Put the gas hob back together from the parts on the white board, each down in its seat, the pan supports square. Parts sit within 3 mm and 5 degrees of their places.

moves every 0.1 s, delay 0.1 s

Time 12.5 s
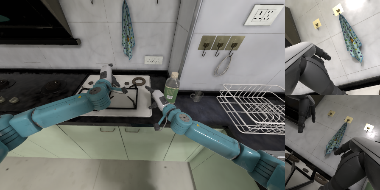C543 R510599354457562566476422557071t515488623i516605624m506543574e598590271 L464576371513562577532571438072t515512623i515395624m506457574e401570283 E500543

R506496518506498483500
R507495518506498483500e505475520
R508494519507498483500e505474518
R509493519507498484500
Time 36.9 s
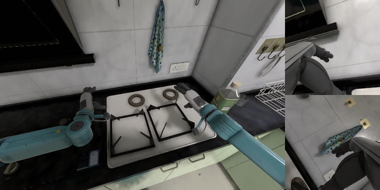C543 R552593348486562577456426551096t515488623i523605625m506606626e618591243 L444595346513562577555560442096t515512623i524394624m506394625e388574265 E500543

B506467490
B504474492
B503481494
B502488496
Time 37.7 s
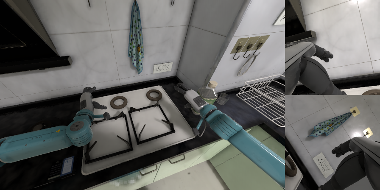C543 R552593348486562577456426551096t515488623i523605625m506606626e616591243 L444595346513562577555560442096t515512623i524394624m506394625e386574264 E500543

hold
hold
hold
R500498500t500507502i500495501m500495500 L501501504497498500500t500491501i500505501m500505500
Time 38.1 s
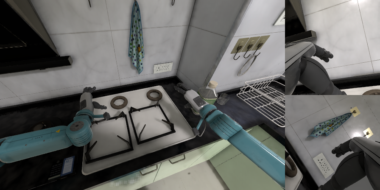C543 R552593348486562577456426551096t515488623i523605625m506606626e616591243 L444595346513562577555560442096t515512623i524394624m506394625e386574264 E500543

R500496500500499499500t500512502i500489501m500489500 L503502509493497500500t500485501i500511501m500511500
R500496500500498498500t500513501i501489500m500489499 L504502514489495500500t500485501i500512501m500512500
R499496500t500511500m500489499 L505502516486494499500t500487500i500512500m500512500
R499495500501499498500i501493499m500489500 L506503517485494499500t500487500i500511500m500512500
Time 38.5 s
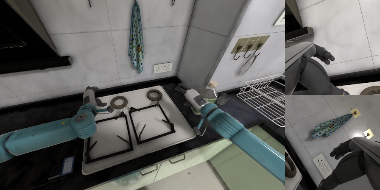C543 R552592348486562577454427550078t515500626i524592626m506595625e617589244 L446597351509573568560551438075t515496624i524407626m506406625e391574270 E500543

R499494499501498498500i500489500m500488500 L505503518485494500500t500486500i500511500m500512500
R499493499500498498500t500501498i500488500m500488500 L505503519485493500500t500486500i500511500m500512500
R500493500500498498500t500507499i500488500m500488500 L505503518485493500500t500490500i500511500m500512500e522493523
R500493500501498497500t500511500i500489500m500488500 L505503518485494499500t500498500i500511500m500512500e522491522
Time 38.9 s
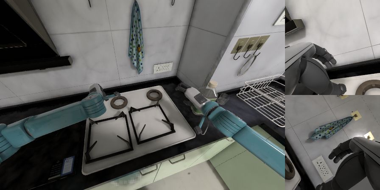C543 R551589348486562577450428548059t516506625i524580625m506580625e620586246 L447599358503587550566536434045t515481624i524421626m506421625e400573280 E500543

R499493500501498497500t500511500i500495500m500495500 L505503518485494499500t500498500i500505500m500505500
R499493500500498498500t500511500i500495500m500495500 L505504518485493500500t500498500i500504500m500504500
R499494500500498498500t499500500i500498500m500499500 L505504519485493500500m500501500
R499494499t500503499i499495499m500496499 L505503519485494499500t500499500m500502500
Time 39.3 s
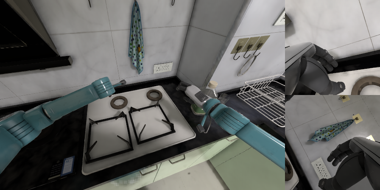C543 R551586348486562577446430546040t515518625i524572626m506573625e622582248 L450601365500596529573520435036t515479624i524428626m506428625e411570289 E500543

R500495499500498498500t500502500i500499500m500499500 L505504519485494499500t500499500i500502500
R500495500t500505500m500499500 L505505519486493500500i500501500
R500496500500499499500t500501500m500501500 L505508518486494500500
R499497500501499499500t500504500i500498500m500498500 L503516514489495500500
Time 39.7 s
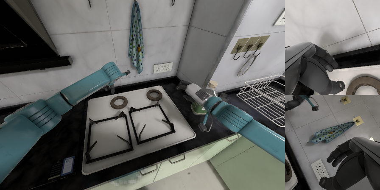C543 R551584347486562577444431545037t515520624i524571625m506572625e623580249 L451603372500600510578506438034t515478624i524429626m506429625e422566294 E500543

R499497500501499499500t500502500i499500500m500499500 L501522509493496500500
R500497500500499499500t500503500i500499500 L500523504496498500500
R500496500500499499500t500501500i500501500m500501500 L500519502
L500511501
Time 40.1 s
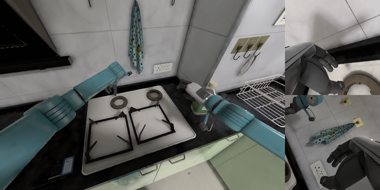C543 R551583347486562577442432544033t515522624i524570625m506571625e624578250 L452612374500600499581499442034t515478624i524429626m506429625e433564297 E500543

L500504500
hold
hold
L500508499
L500516498501499500500
